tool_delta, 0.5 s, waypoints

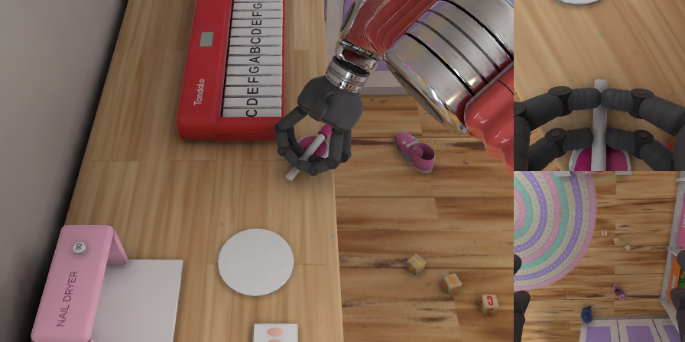R 589 492 509, 0 100 0, -100 0 3, 126, tips 18 -74 147, 18 74 147, -18 74 147, -18 -74 147. L 34 708 569, -42 84 -33, -81 -19 55, 0, tips 18 7 131, 18 -6 131, -18 -12 131, -18 13 131. Camera 735, -4 78 62, 100 5 0

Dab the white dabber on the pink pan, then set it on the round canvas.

R500500500 L522503487501500502500t500499498i500504497m500505498r500494497
